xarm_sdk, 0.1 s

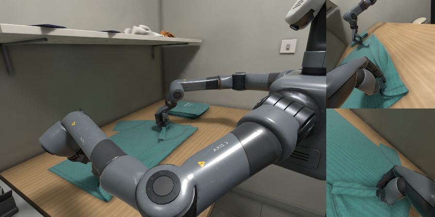R 661 -22 839, -14 -3 -99, 97 20 -14, 0, tips 17 42 122, 24 57 124, 6 56 124, -13 51 121. L 512 427 841, -6 -1 -100, -19 98 0, 1, tips 13 -48 119, 24 -57 125, 6 -75 125, -16 -81 121. Base. Camera 9 659 1251, 66 -69 -31, -73 -68 -3
right.set_servo_cartesian([661.1, -22.4, 839.4, -172.1, -0.1, 101.6])
right.set_gripper_position(0)
right.move_thumb(17.1, 42.1, 121.5)
right.move_index(24.4, 56.8, 124.3)
right.move_middle(5.6, 55.7, 123.7)
right.move_ring(-12.9, 50.8, 121.3)
left.set_servo_cartesian([512.1, 426.8, 840.7, -179.9, -3.6, -168.9])
left.set_gripper_position(12)
left.move_thumb(13.1, -48.2, 119.1)
left.move_index(24.4, -57.2, 124.9)
left.move_middle(5.6, -74.8, 125.1)
left.move_ring(-15.6, -81.0, 121.1)
base.move(0.0, 0.0, 0.0)

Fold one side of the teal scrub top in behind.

right.set_servo_cartesian([661.2, -22.4, 839.3, -172.1, -0.1, 101.5])
right.move_thumb(19.6, 59.1, 113.0)
right.move_index(23.9, 46.3, 119.3)
right.move_middle(5.6, 54.7, 122.2)
right.move_ring(-13.4, 56.3, 121.3)
left.set_servo_cartesian([508.5, 426.6, 845.4, -179.9, -3.5, -168.9])
left.set_gripper_position(0)
left.move_thumb(23.5, -74.3, 103.1)
left.move_index(22.3, -33.8, 113.5)
left.move_middle(5.6, -74.8, 125.0)
left.move_ring(-15.6, -81.2, 121.1)
